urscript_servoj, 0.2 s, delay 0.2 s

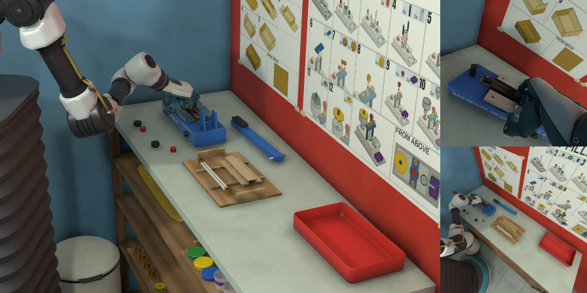R joints 10 17 84 -22 -66 70, 494 -446 56, 21 -7 -98, 45 -88 16, 21, tips 17 22 106, 17 72 108, 6 44 74, -10 40 66, -21 39 59. Torso joints 431. Base. Camera -1475 -768 859, 90 9 -42, 10 -99 0
servoj([0.1713, 0.3001, 1.4707, -0.3777, -1.1549, 1.2278])
rq_move(199)
set_thumb([0.017, 0.022, 0.106])
set_index([0.017, 0.072, 0.108])
set_middle([0.006, 0.044, 0.074])
set_ring([-0.010, 0.040, 0.066])
set_little([-0.021, 0.039, 0.059])
set_torso([0.431])
set_base([0.000, 0.000, 0.0000])

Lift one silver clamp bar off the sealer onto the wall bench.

servoj([0.1699, 0.2983, 1.4598, -0.3821, -1.1436, 1.2334])
rq_move(216)
set_thumb([0.017, 0.027, 0.106])
set_index([0.017, 0.068, 0.108])
set_middle([0.007, 0.044, 0.073])
set_base([0.000, 0.000, 0.0003])
